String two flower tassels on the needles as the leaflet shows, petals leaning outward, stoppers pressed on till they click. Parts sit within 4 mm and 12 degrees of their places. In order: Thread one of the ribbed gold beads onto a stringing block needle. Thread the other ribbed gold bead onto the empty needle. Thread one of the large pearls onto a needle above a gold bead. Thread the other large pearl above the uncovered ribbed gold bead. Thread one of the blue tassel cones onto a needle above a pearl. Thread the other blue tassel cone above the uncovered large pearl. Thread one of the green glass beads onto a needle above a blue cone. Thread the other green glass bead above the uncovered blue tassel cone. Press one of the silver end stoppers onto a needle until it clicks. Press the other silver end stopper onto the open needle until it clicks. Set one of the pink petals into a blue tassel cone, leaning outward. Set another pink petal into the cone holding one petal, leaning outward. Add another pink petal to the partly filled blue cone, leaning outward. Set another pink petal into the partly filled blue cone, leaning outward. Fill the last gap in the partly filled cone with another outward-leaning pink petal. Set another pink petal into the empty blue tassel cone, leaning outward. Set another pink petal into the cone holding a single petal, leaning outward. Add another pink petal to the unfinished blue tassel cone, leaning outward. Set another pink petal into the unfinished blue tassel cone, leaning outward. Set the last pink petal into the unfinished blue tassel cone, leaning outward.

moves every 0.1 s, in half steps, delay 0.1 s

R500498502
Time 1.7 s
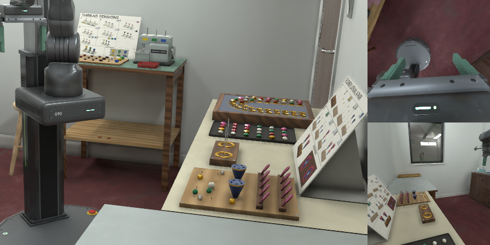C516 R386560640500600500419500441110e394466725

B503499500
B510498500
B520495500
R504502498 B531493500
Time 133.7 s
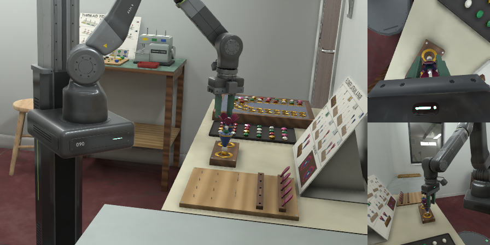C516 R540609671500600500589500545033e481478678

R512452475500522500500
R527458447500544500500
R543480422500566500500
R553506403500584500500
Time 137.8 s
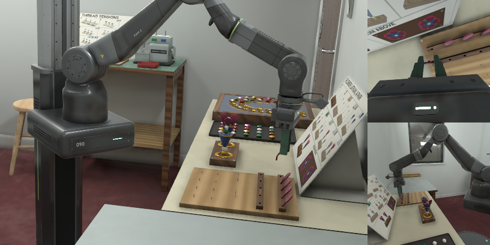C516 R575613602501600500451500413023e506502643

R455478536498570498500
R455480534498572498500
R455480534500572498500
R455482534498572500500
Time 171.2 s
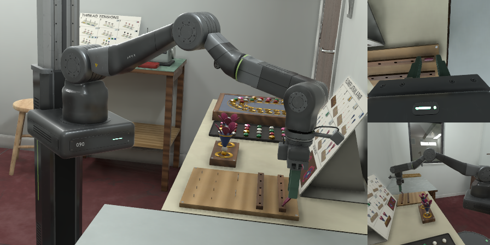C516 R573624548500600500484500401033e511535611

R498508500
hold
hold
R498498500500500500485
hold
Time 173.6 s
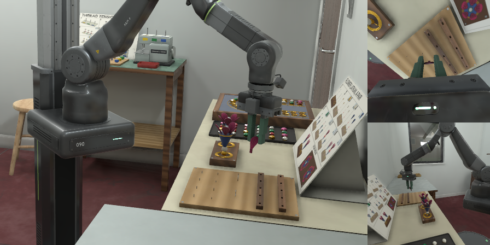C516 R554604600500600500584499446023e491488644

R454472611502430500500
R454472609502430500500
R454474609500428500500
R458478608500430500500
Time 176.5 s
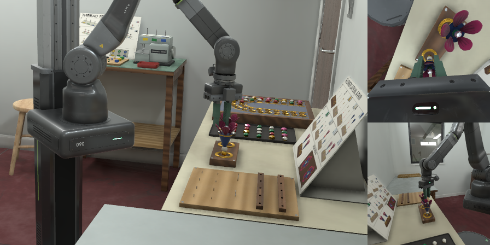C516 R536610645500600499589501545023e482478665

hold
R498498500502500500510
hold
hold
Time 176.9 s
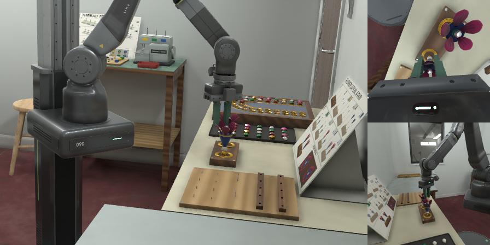C516 R536610645500600500589500545023e482478665

hold
hold
hold
R498484500
R496464500
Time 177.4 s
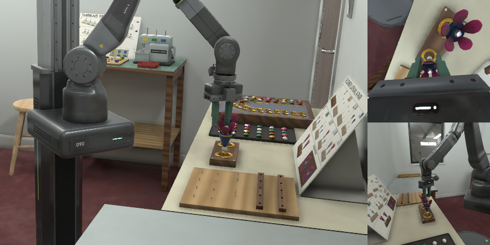C516 R536610645500600500589500545033e482478665

R484438501
R468418505500500498540
R443416509500498500540
R423428513500498500540
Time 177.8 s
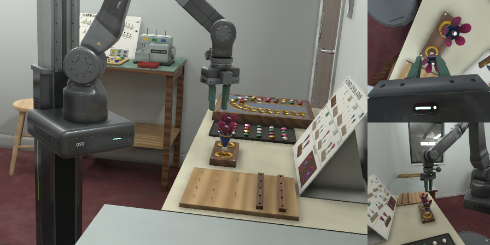C516 R531595646501600500589499545033e471472666

R423444513500500500540
R433458510500502502540
R454474506500500502540
R472484503500500500527
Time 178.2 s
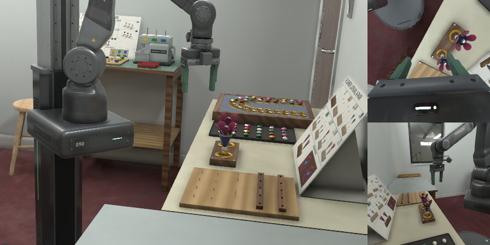C516 R515583649500600500589500545104e447465668

R488492501
hold
hold
hold
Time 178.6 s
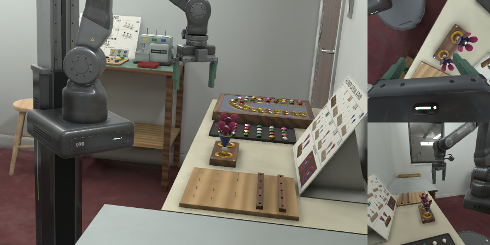C516 R514583649501600500589499545110e445465668

hold
hold
hold
hold
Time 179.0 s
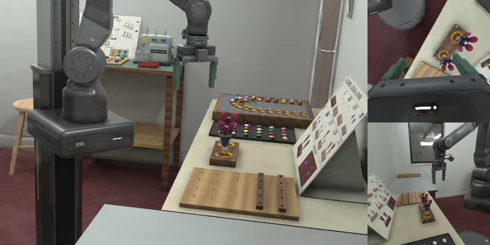C516 R514583649500600500589500545110e445465668

hold
hold
hold
hold
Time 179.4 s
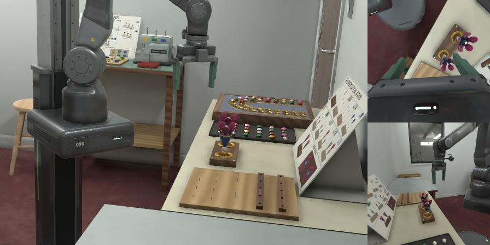C516 R514583649500600500589500545110e445465668

done
